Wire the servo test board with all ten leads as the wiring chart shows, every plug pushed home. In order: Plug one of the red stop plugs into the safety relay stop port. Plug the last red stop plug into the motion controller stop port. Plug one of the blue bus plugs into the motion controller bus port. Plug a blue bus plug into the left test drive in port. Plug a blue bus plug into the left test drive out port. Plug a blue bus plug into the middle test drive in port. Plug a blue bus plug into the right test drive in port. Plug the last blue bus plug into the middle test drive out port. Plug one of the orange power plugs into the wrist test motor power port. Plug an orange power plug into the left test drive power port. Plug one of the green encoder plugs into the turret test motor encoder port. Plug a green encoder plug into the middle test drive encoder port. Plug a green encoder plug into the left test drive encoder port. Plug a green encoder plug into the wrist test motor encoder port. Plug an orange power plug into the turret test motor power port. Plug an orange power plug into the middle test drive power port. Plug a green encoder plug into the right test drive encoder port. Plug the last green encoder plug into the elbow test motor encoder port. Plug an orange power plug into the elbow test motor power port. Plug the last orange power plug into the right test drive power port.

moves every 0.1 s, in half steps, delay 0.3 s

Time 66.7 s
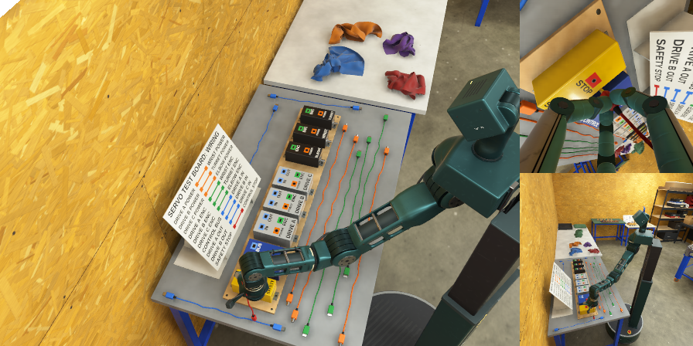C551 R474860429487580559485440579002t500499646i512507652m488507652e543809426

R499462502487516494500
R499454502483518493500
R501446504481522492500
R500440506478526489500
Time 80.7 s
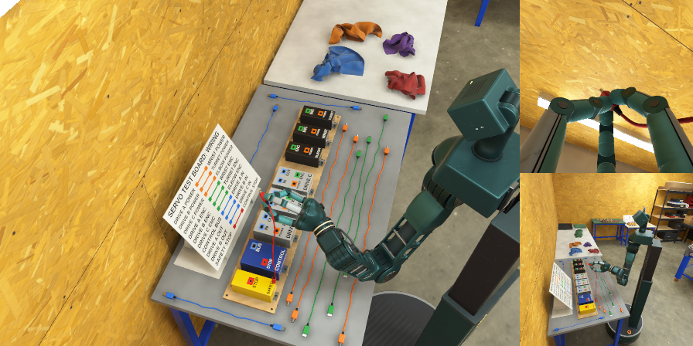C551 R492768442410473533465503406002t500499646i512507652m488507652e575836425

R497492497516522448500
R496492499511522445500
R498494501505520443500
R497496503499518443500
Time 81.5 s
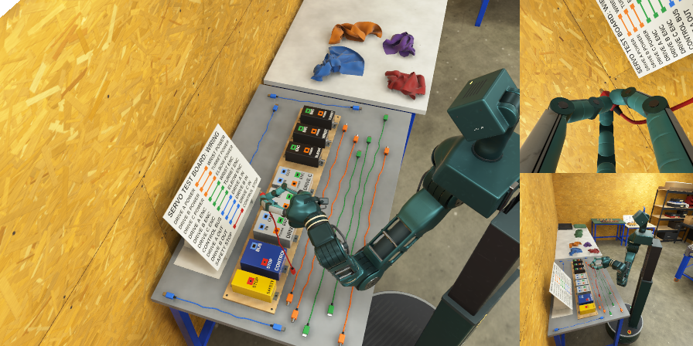C551 R492769442425532558463553424002t500499646i512507652m488507652e557819412

R501494496488504469500
R502494499491502481500
R502496499495500490500
hold
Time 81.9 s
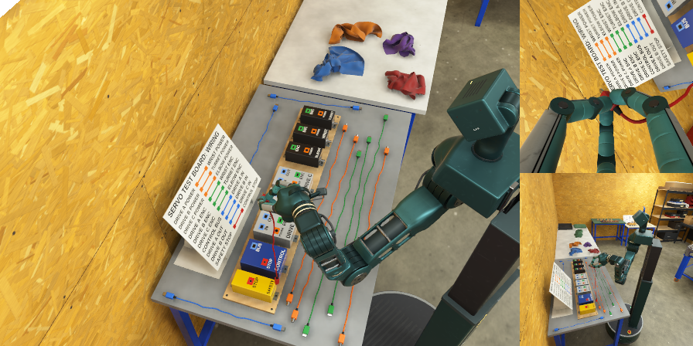C551 R492768442445560558478557421002t500499646i512507652m488507652e546804408

hold
hold
hold
hold
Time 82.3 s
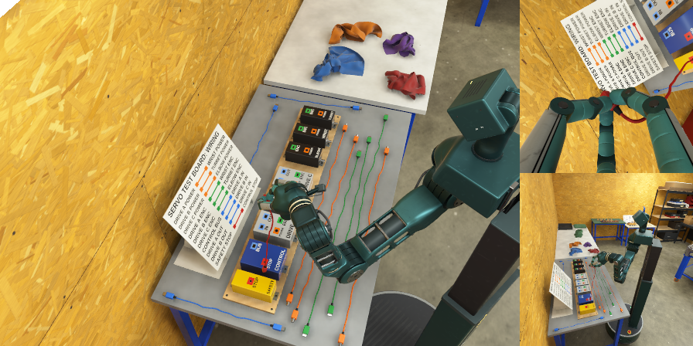C551 R492768442450565556481556419002t500499646i512507652m488507652e543799408

hold
hold
hold
hold
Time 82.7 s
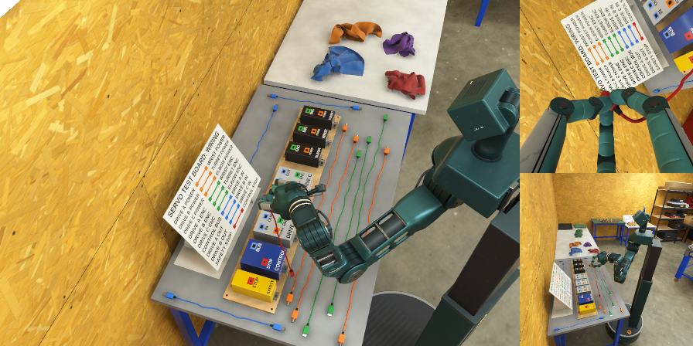C551 R492768442449565556481555419002t500499646i512507652m488507652e543799408

hold
hold
hold
hold
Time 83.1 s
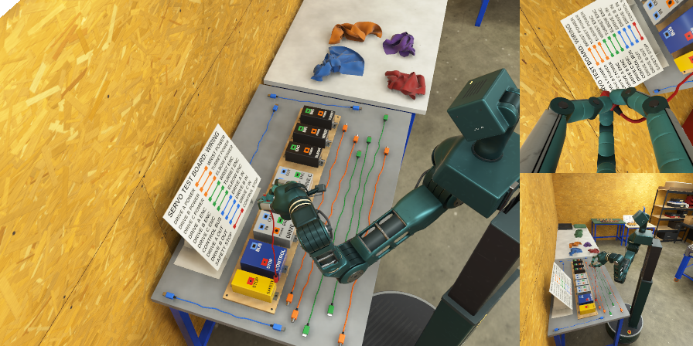C551 R492768441449565556481555419002t500499646i512507652m488507652e543799408

hold
hold
hold
hold
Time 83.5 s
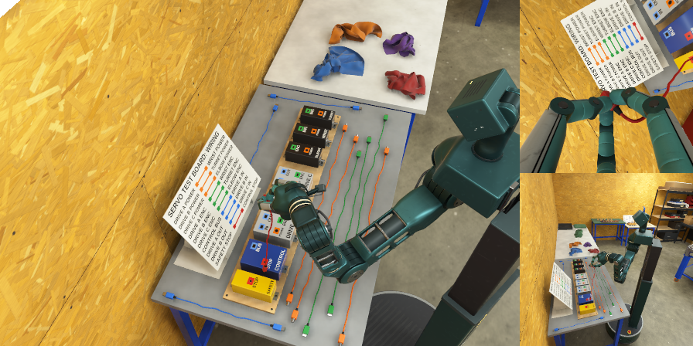C551 R492768442449565556481555419002t500499646i512507652m488507652e543799408

hold
hold
hold
hold
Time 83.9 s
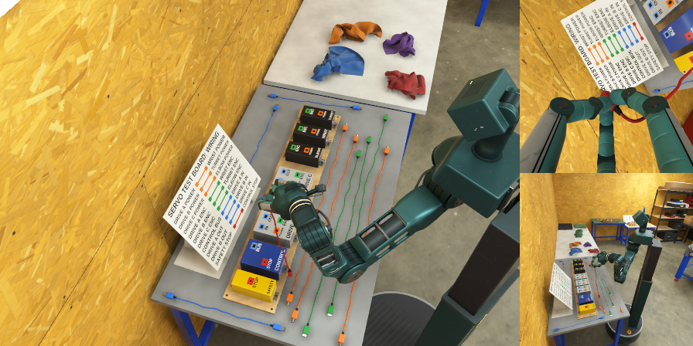C551 R492768441449565556481555419002t500499646i512507652m488507652e543799408

hold
Rt500506497
hold
hold
